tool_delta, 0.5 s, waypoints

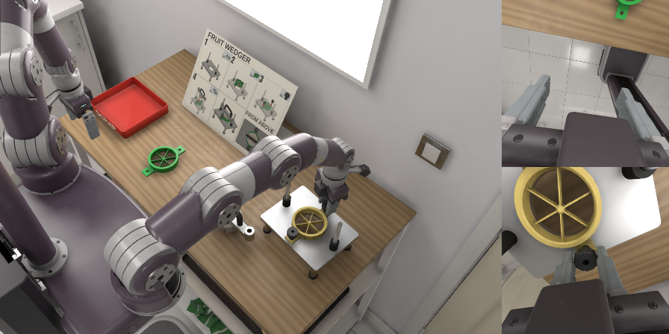R 223 1113 760, 1 100 0, -40 0 92, 32. L -471 975 939, 0 100 1, 70 1 -72, 94. Base. Camera 2129, 0 78 63, 100 0 0

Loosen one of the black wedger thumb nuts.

R499499500500500487512 L500500500 B500500500
